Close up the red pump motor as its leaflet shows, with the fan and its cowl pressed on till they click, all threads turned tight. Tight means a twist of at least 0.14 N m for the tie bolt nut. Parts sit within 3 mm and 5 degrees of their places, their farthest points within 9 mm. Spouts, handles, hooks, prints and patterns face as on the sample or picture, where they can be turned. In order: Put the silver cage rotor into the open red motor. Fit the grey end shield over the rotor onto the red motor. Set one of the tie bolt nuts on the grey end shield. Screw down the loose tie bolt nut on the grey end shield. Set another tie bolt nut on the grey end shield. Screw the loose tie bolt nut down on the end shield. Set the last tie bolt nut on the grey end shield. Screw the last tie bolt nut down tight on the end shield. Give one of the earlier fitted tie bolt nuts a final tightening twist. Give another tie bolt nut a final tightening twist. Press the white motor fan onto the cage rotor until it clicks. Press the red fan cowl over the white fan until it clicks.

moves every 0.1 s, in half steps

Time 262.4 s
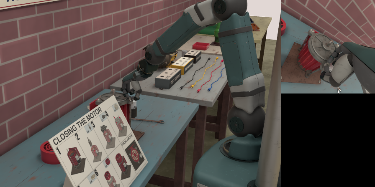C520 R492635595500600500432500574005t519532606i518561608m507545577e563532522

Rt499498500i501504500
Rt494499500i505501500
Rt490501500i509498500
Rt489502500i510496500
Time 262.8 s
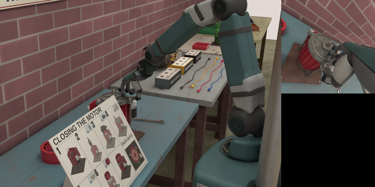C520 R492635595500600500432500574007t512531606i525562608m507545577e563532522

Rt493503500i506495499
Rt499505500i500494499
Rt504507499i496493498
Rt505507498i495493498
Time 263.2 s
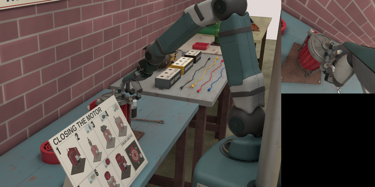C520 R492635595500600501432500574000t509537606i527556607m507545577e563532522

Rt504504499
Rt505503498i497496498
Ri496496498
Rt506503498
